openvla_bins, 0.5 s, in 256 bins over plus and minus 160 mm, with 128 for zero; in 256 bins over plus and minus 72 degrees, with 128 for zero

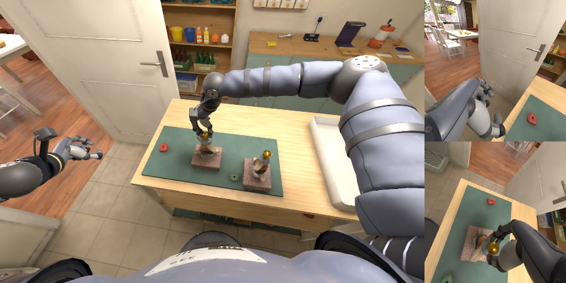R -26 -30 609, 29 71 64, -80 -19 57, 26, tips 15 26 124, 24 66 126, 7 67 125, -10 43 56, -22 41 51. L -396 23 525, 41 6 91, 77 52 -38, 24, tips 16 -20 106, 17 -74 108, 6 -43 74, -10 -40 66, -21 -39 60. Base. Head -5 53. Camera 683, 0 -60 -80

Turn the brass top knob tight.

129 127 129 128 192 213 29 128 128 128 128 128 128 128 128 128 128 128 128 128 128 128 128 128 128 128 128 128 64 128 128 128 128 128 128 128 128 128 128 128 128 128 128 128 128 128 128 128 128
